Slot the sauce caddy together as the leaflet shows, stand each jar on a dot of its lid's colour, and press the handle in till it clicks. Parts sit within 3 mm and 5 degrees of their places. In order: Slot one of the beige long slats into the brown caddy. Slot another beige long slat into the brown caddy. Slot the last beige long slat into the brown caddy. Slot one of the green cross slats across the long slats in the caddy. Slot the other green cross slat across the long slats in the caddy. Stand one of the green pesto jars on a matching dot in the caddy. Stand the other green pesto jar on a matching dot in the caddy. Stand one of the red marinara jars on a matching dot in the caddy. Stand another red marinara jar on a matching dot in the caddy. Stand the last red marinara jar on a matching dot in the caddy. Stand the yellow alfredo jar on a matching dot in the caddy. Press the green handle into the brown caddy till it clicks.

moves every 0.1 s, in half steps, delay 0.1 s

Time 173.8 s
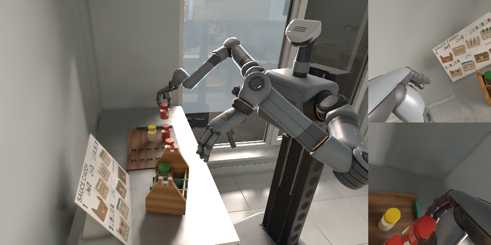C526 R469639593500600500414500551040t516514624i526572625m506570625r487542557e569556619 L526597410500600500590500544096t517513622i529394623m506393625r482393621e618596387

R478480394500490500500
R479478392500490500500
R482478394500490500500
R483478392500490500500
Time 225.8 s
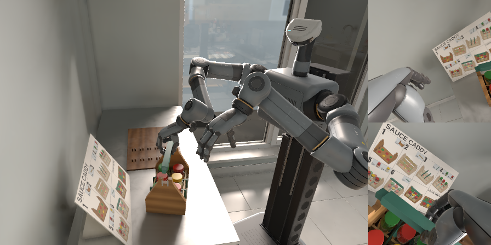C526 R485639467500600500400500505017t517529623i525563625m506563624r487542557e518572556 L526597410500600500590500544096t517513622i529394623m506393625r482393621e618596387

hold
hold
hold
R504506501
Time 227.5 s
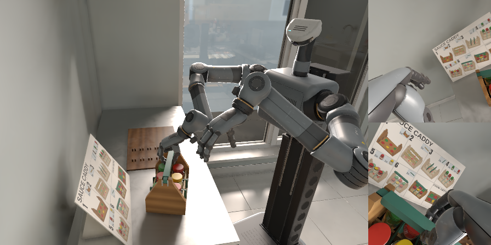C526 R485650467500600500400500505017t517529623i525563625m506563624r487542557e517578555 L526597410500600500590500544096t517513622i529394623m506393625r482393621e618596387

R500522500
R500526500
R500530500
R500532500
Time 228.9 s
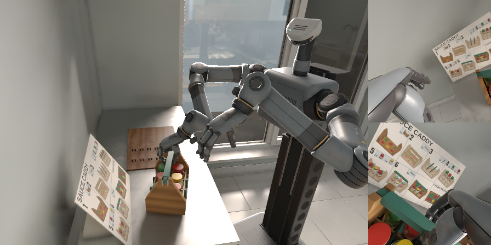C526 R485651467500600500400500505017t516529623i525563624m506563624r487542557e517578554 L526597410500600500590500544096t517513622i529394623m506393625r482393621e618595387

R503490499
hold
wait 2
Rt502520494i499490497m500490496
Rt500499500i500499500m500499500
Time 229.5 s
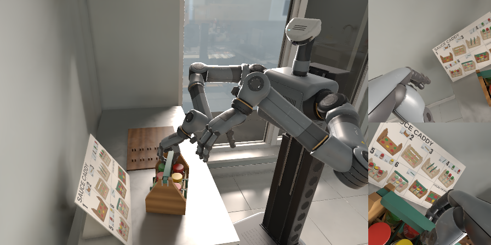C526 R485651467500600500400500505018t516529623i525563624m506563624r487542557e517578555 L525597410501600500590500544096t517513622i529394623m506393625r482393621e618595387

Ri500501500m500501500
Rt500499500i500501500m500501500
R502500501t500499499i500502499m500502499
Rt500498499i500502499m500502499
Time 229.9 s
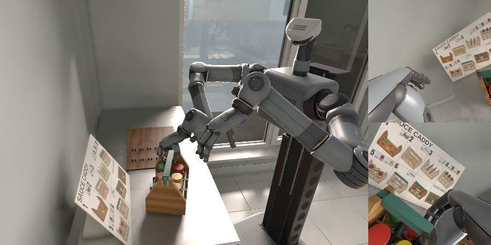C526 R485649467500600500400500505022t516526623i525565625m506565625r487542557e517577555 L526597410500600500590500544096t517513622i529394623m506393625r482393621e618595387

Rt500493500i501508500m500508500r500499504
Rt501490500i501511500m500511500r500498506
Rt501492501r500498506
Rt500496501m500504500r500500505
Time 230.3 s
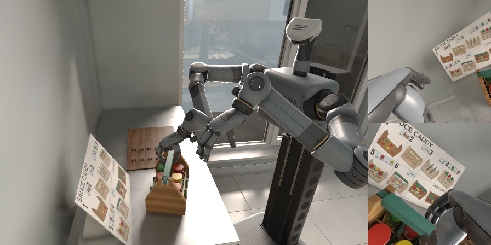C526 R485650467500600500400500505036t516520623i526573624m506573624r487541560e517577555 L526597410500600500590500544096t517513622i529394623m506393625r482393621e618595387

Rr500500504
hold
R500490500
R502474501r500500501
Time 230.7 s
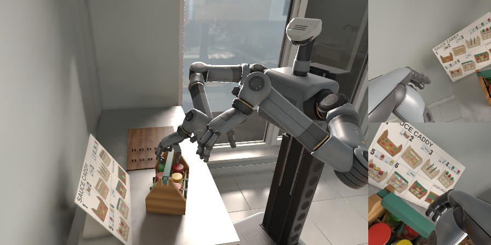C526 R485650467500600500400500505044t517516624i526577624m506577624r487540566e517577555 L526597410500600500590500544096t517513622i529394623m506393625r482393621e618595387

R502456501e501474507
R500442500e503464503
R500434500
R500432500
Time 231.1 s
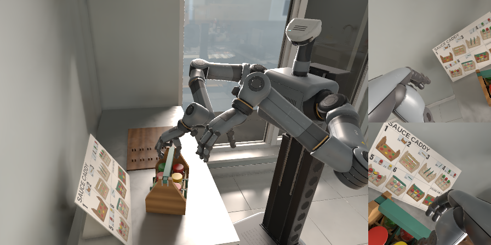C526 R485641467500600500400500505044t517516624i526577624m506577624r487540567e518572556 L526597410500600500590500544096t517513622i529394623m506393625r482393621e618596387

R502442501
R500454500
R500472500
hold
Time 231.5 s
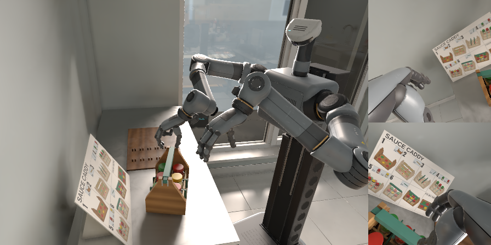C526 R486629467500600500400500505044t517516624i526577624m506577624r487540567e518567557 L526597410500600500590500544096t517513622i529394623m506393625r482393621e618596387

R500498500
hold
hold
hold
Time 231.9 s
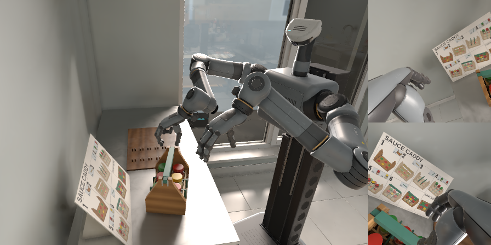C526 R486627467500600500400500505044t517516624i526577624m506577624r487540567e518567557 L526597410500600500590500544096t517513622i529394623m506393625r482393621e618596387

hold
hold
hold
hold
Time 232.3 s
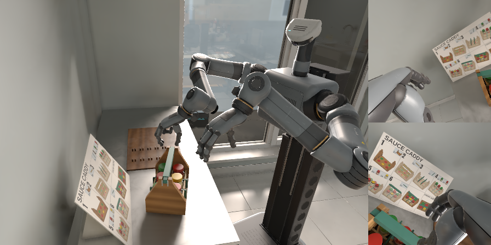C526 R486627467500600500400500505044t517516624i526577624m506577624r487540567e518567557 L526597410500600500590500544096t517513622i529394623m506393625r482393621e618596387

hold
hold
hold
hold
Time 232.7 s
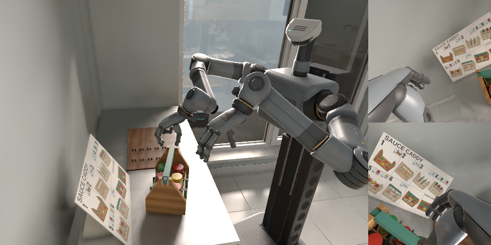C526 R486627467500600500400500505044t517516624i526577624m506577624r487540567e518567557 L526597410500600500590500544096t517513622i529394623m506393625r482393621e618596387

done
